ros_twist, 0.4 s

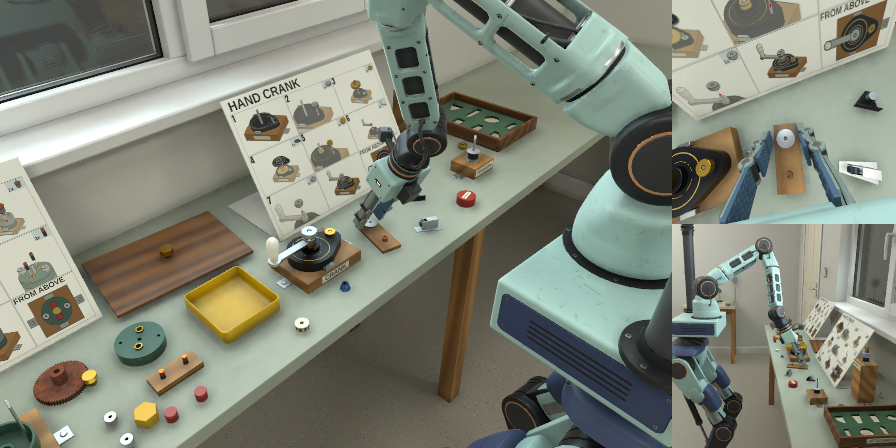R 521 -27 780, 50 -3 -87, -5 -100 1, 41. Camera -155 601 1418, 64 -50 -58, -64 -77 -3

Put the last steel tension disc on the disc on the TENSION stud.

twist: {linear: {x: 0.000, y: 0.000, z: 0.000}, angular: {x: 0.00, y: 0.00, z: 0.00}}
gripper: {position: 0.021}
